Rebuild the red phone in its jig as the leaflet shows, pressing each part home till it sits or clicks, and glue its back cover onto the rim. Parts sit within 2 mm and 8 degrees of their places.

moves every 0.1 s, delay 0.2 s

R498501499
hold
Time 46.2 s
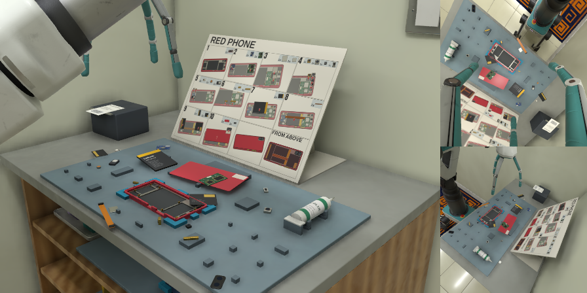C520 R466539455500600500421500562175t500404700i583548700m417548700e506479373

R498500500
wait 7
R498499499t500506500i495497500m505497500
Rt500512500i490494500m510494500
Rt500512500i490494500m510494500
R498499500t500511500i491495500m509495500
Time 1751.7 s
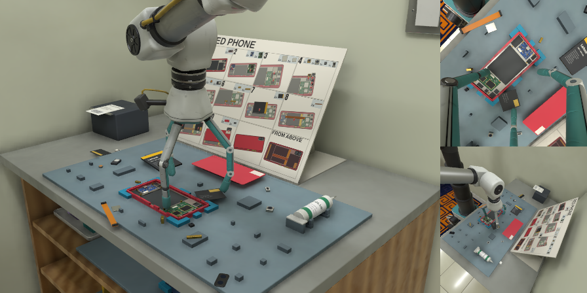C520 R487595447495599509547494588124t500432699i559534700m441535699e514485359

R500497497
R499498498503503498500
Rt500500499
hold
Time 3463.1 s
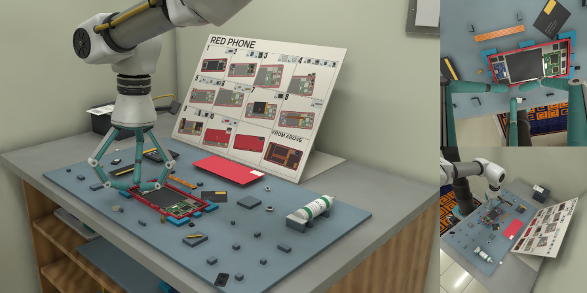C520 R461599441495600495510496401024t500481667i516509667m484509668e511491374

R485501486503483497500
R490501491502489498500
R494501495501494499500
hold
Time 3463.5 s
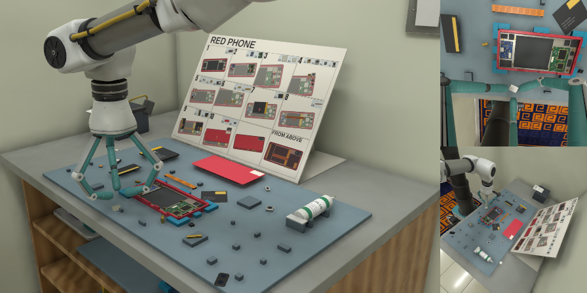C520 R456599435499600500536500407024t500481667i516509667m484509668e511491371

hold
R498500499
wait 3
R498507500501500500500
R498513501503500500500
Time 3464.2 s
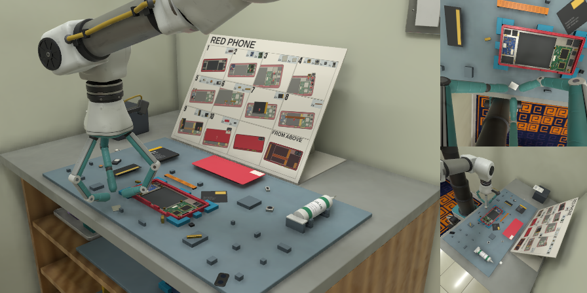C520 R455599434500600500539500408024t500481667i516509667m484509668e511492371

R497517501
R497516501503500500500
R498514501
R498511501
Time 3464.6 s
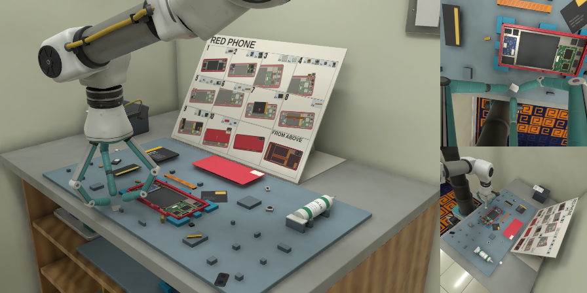C520 R455602435499600502539502408024t500481667i516509667m484509668e510493370

hold
R498504500
hold
Rt500505500i496498500m504498500
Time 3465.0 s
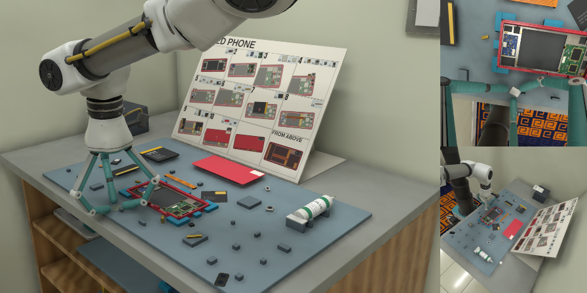C520 R454606435499600504539504408024t500481667i516509667m484509667e510495370

hold
Rt500505500i496498500m504498500
Rt500505500i496498500m504498500
Ri500501500m500500501
Rt500504500i500501500
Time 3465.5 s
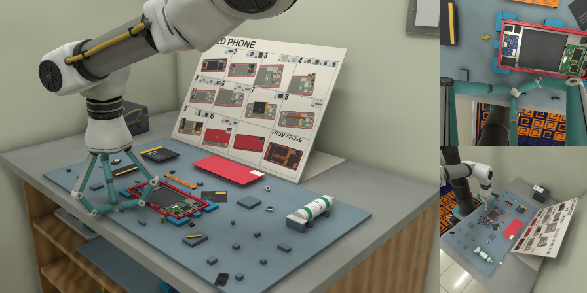C520 R454606435499600504539504408016t500486667i513507667m487507667e509496370

R499502499t500504500i500501500
Rt500504500
Rt500501499i498499499m502499499
Rt500503498i494497497m506497497
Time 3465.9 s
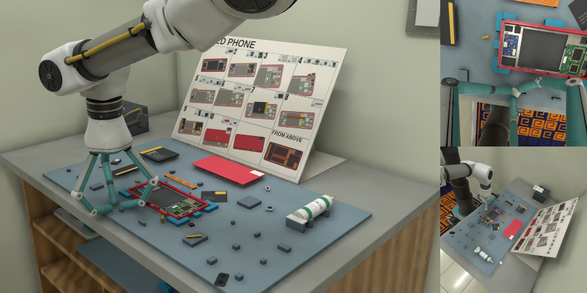C520 R454606435499600504539504408013t500492667i513508667m487507667e509496370

hold
Rm506497498
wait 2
R499500499
R499498499
R499496499
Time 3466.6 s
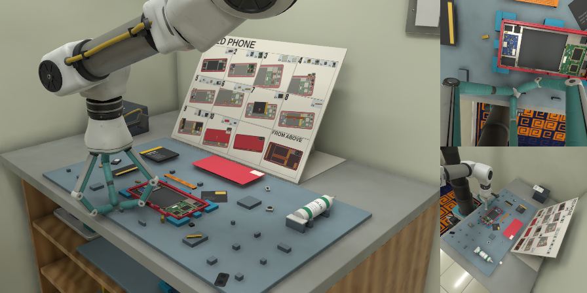C520 R454606435499600504539504408011t500493666i513507667m488506667e509496370

R499493499
R499491499
R499490500
R498491500
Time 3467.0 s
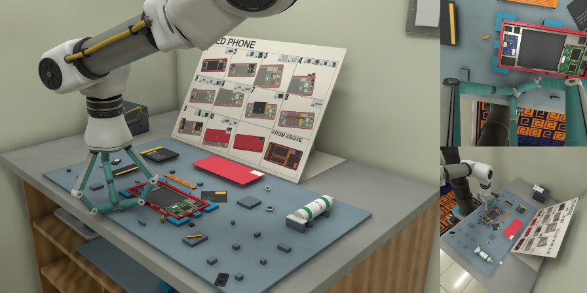C520 R454605435499600504539504408011t500493667i513506667m488506668e510495370

R498493501
hold
hold
hold
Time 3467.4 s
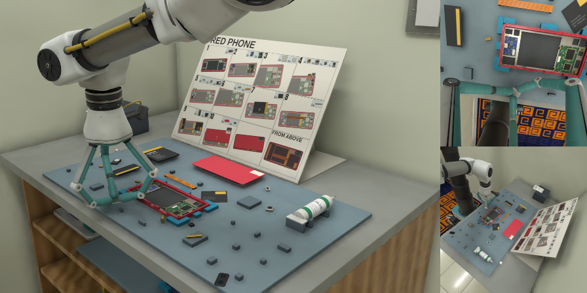C520 R454602435499600504539504408011t500493667i513507667m488506668e511494370

hold
R502499499500503500500
R506497499500508500500
R515497498501516500500
R522499498502524499500
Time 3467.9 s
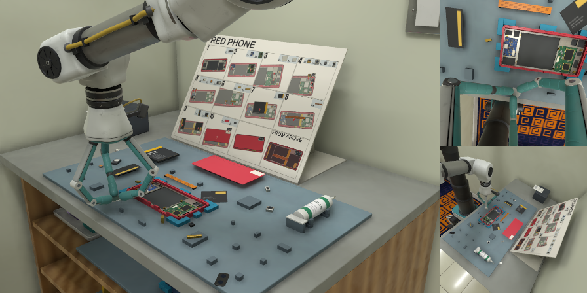C520 R455601435499600504538504407011t500493667i513507667m488506668e511493370

R529500498502530499500
R532501498502534498500
R534501499503535499500
R534501498503535499500
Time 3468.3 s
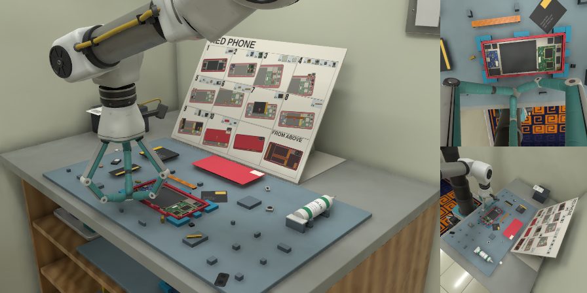C520 R463600435501600506511505401011t500493667i513507667m488506668e512493364

R535500498504535499500
R533500498504535499500
R533501498504534499500
R531501499504532499500
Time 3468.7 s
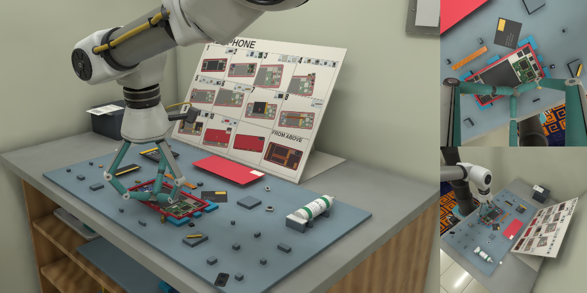C520 R475600435505600508471509405011t500493667i513507667m488506668e512493356

R527501499504528499500
R522502499503523499500
R514506499502516500500
R506508499
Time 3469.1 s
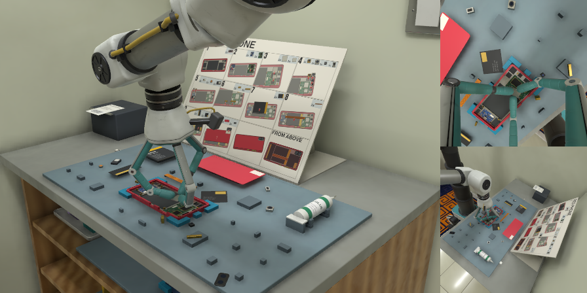C520 R485600435508599510439513421011t500493667i513507667m488506668e512493350

R501507500
hold
R498502500i495498498m506498496
hold
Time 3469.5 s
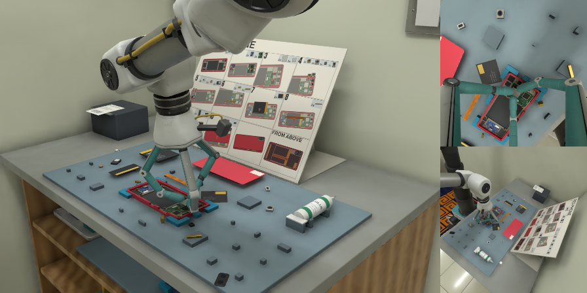C520 R489602434509599510431514429011t500493667i513507667m488506668e512494348

R498501499
hold
hold
hold
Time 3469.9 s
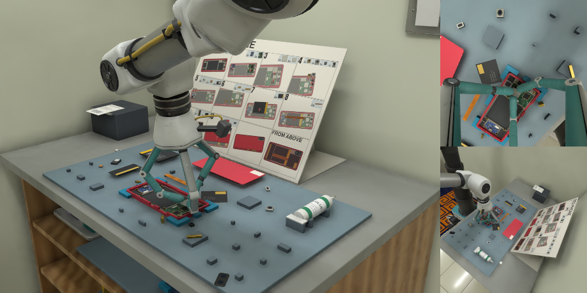C520 R488603434509599510432514428011t500493667i513507667m488506667e511494348

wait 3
R499502500
R499503500500501500500
R498504500
R498504499
hold
Ri496498499m505498498
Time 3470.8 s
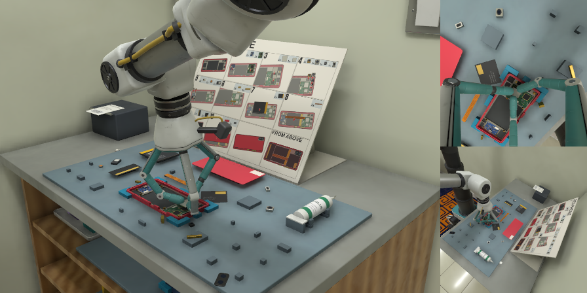C520 R489603434509599510431514429011t500493667i513507667m488506667e511494348

R499501500t500501500i499499500m502499500
Rt500499500i501500500m499500500
Rt500498500i501501500m499501500
Rt500497500i502501500m498501500
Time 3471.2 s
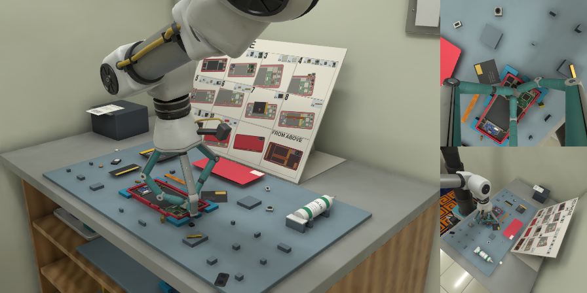C520 R488604434509599510431514429011t500493667i513507667m488506668e511495348

Ri502502500m498501500
Ri503501501m499501500
Rm501500500
Ri502501501m502499500
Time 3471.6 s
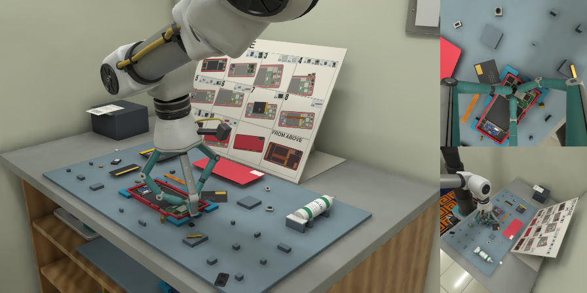C520 R488604434509599510431514429015t500490667i514507667m486507668e511495349

Ri502501501
hold
Ri502501501
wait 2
R498500499i503502502
R498498499t500498500i504503502m498501500
R499494499t500494500i506504501m497502500
R499491499t500494500m498502500
R499492500i503501500
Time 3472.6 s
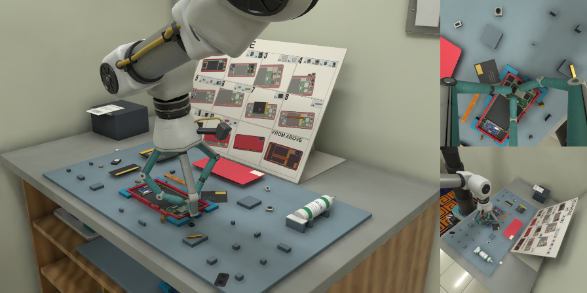C520 R488603434509599510431514429017t500488667i516509668m486507668e511495349

R498495500i498499500
Ri495497500
Rt500499501
hold
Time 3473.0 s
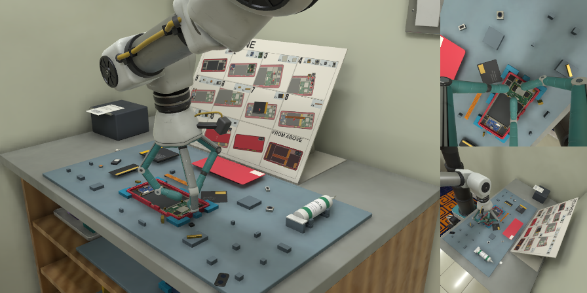C520 R488601434509599510431514429024t500483667i519511668m485509668e512493348

hold
R497502498498500501500t500503500i497499500m503499500
R495503496496500503500t500505500i495497500m504497500
R493504494494500505500t500505500m504497500e503495511
R492505493493500507500t500505500i495497500m504497500
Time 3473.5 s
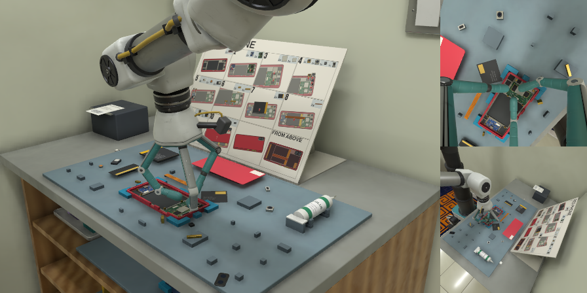C520 R488601434509599509431513429019t500484668i514508668m487508668e512493348

R493505494493500506500t500503498i497498498m503499498
R494504495495500505500t500502500i498499500m502499500
R496504497
R498505498
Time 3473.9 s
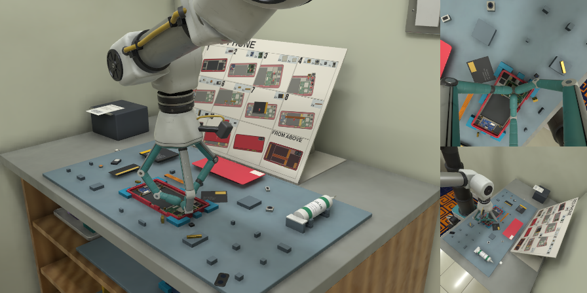C520 R486603432502600502430503428007t500490667i508505667m491505667e512492351

R499506499
R499506500
hold
hold
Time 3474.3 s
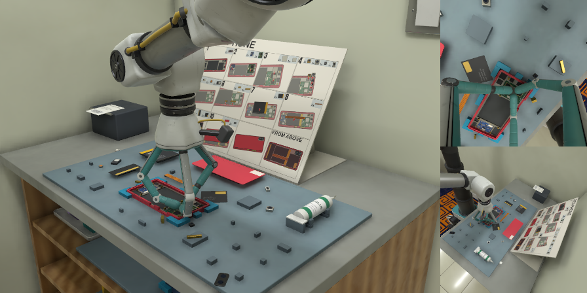C520 R485604431500600500430500428006t500491668i508505668m492505667e512492352

R499502500499501500500
R499502501499502500500
R500502502500503500500t500499501
R500502502500503500500
R501502503500504500500t500498501i500500499
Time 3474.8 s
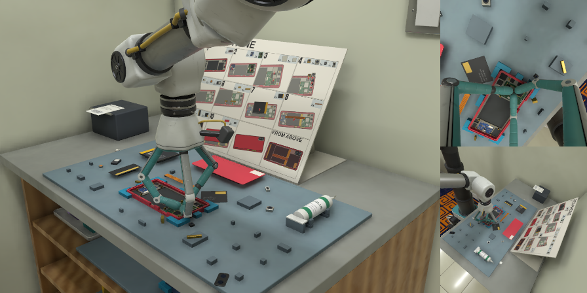C520 R486604431500600500430500429005t500492667i508505668m492505667e512493352

R501502503500504500500
R501502503500504500500t500497502
R501502502500503500500i500500501
hold
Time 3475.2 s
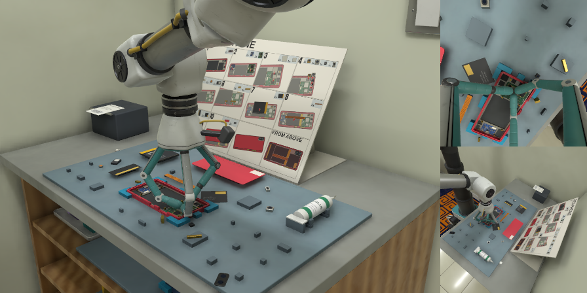C520 R486605432500600500427500432005t500492666i508505667m492505667e512493353

Rt500499501
hold
hold
Rt500500501
Rt500500501
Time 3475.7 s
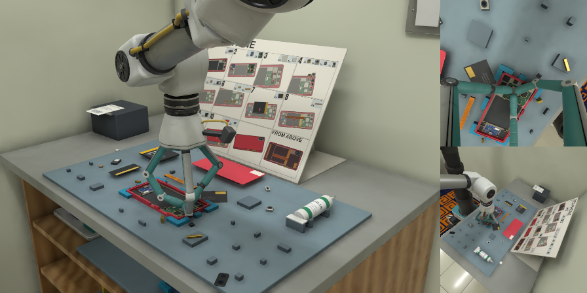C520 R487605433500600500425500434006t500491668i508505667m492505667e512493353

Rt500499500i501500501
Rt500499500
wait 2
R498500499m500501501
R498498499t500497500i504501501m497502501
R498493499t500491500i510505501m491506501
R499489499i511506501m490505500
R499487500i505503499m495503499
R499489500
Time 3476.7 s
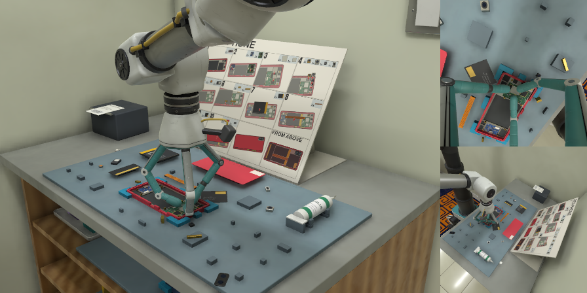C520 R487603433500600500425500434020t500483668i515508668m486508668e512493353

R499493500
Ri499500500
R499499500
hold
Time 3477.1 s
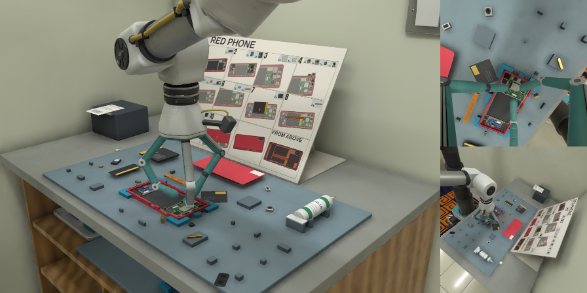C520 R487600433500600500425500434026t500481668i518510667m483510667e513491352

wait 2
R498504498t500503499i498499500m502498500
R497508496t500506499i493496500m507496500
R496511495t500505500i496498500m504497500
R496510496t500505500i496498500m504498500
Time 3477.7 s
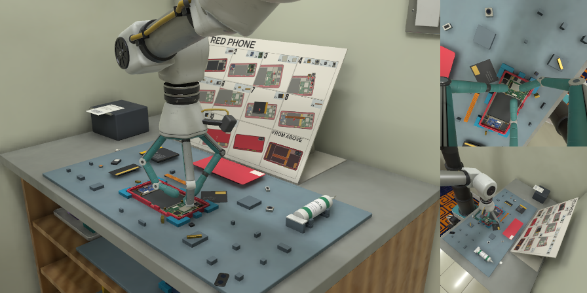C520 R487600433500600500425500434023t500483667i516509667m484509667e513491352

Rt500501500i499500500m501500500
Rt500502499i496498499m504498499
R498503500t500502500i498499500m502499500
R498505500t500501500i499499500m501499500
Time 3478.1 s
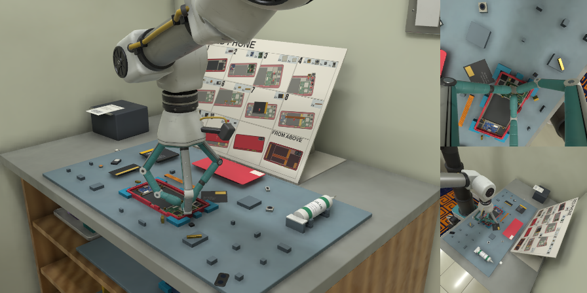C520 R486603432500600500425500434012t500488667i511507667m489506667e512492352

R498506500t500504498i497498498m503498498
R499506499t500501500i499499500m501499500
R499504499500501499500t500502499i497498499m503498499
Rt500499502i501500502m499501502
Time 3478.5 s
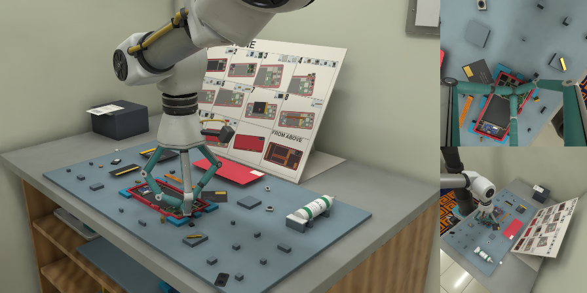C520 R486604432500600500425500434004t500492666i508504666m493504666e512493352

R499501500500502499500m499501501
R499501501500503500500t500498502
R499502502500505500500t500498502
R500502502500505500500i501501500
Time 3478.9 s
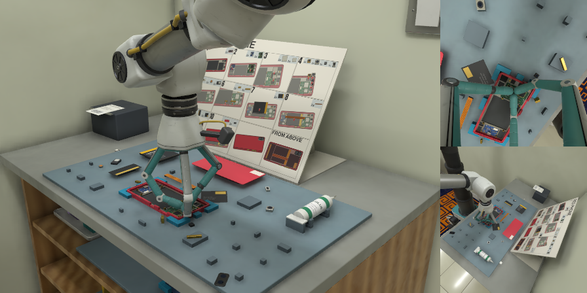C520 R486605432500600500424500435004t500492666i507504667m492505667e512493352

R500502502500505500500t500497502
R500502502500505500500
R500502502t500496503
hold
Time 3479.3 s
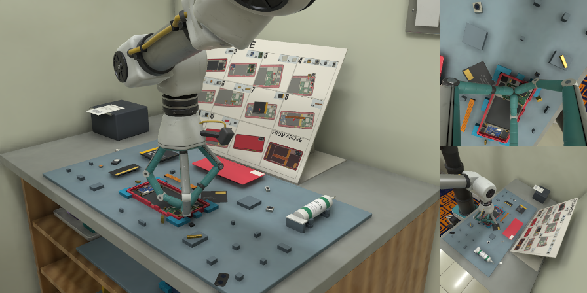C520 R487605432500600500421500439005t500492666i508505667m492505667e512494352

hold
Rt500496503
hold
Rt500496503
hold
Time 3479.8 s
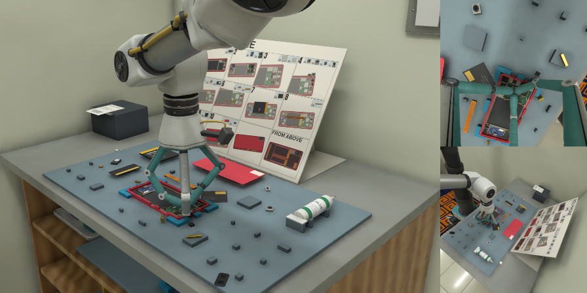C520 R487605433500600500419500441005t500492667i508505667m492505667e512494352

hold
R498500500
R498498500t500495502i503501501m497501501
R499494500t500488501i508505501m492504500
R499489500t500486500i508505500m492505500
R499487500t500494499
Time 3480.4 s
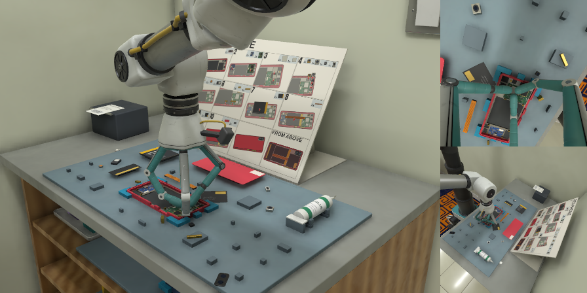C520 R487604433500600500419500441008t500489669i509505667m492505667e512494352

R499488500t500501499
Rt500504499m499500500
hold
R499499499
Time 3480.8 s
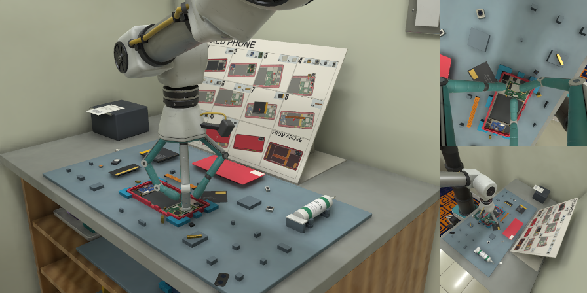C520 R487601433500600500419500441028t500478669i517510667m484510668e512492352

hold
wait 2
R497501498498498501500t500498500i502501500m498502500
R496501496497495502500t500496500i503502500m497502500
R493502492494489504500m497502500
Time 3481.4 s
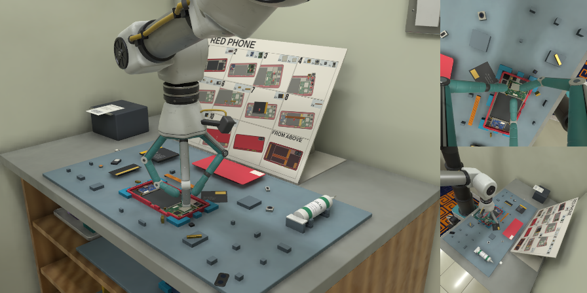C520 R487600433500600500419500441026t500480668i517510667m483510668e513492351

R490503488492483506500i502501500
R489504485490480508500
R488503485490479509500
R490503487491481508500
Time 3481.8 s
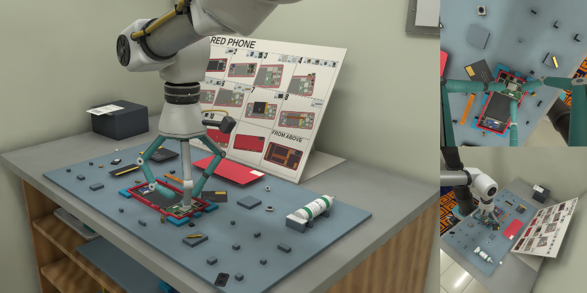C520 R485600430497600495425494434034t500476668i520512668m480512668e513491353

R491502489493484507500
R493502491495489506500
R495502494497493504500
R497503496
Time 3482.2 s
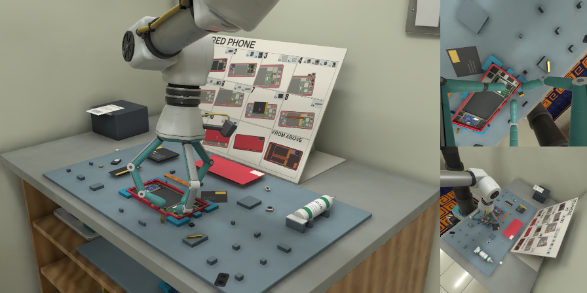C520 R482601425490598483443480420034t500476668i520512668m480512668e513490357

R498505498
R498506499
R499506500
R500504501
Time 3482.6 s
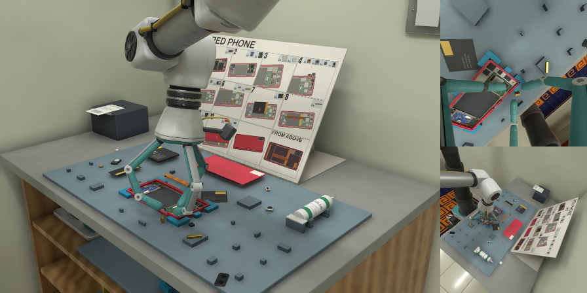C520 R481602423487597480449476417034t500476668i520512668m480512668e513491358

R501502503
R501501503
R501501504
R500500502
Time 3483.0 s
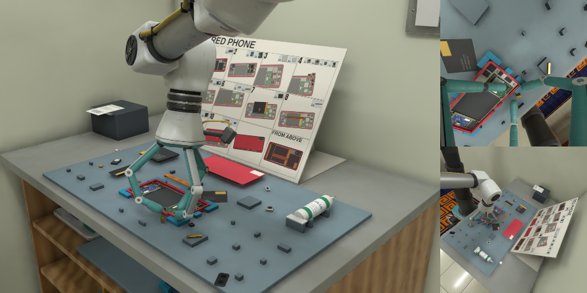C520 R481603424487597480449476417034t500477667i520512668m480512668e513491359

hold
R498499499
hold
R498500499
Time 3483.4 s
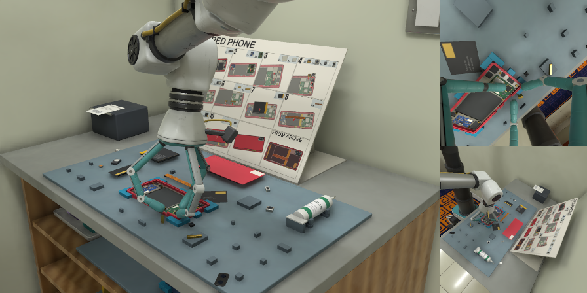C520 R482603425488597480449476417034t500477667i520512668m480512668e513491359

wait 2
R499499500
R499497500
R500494502
R501492504
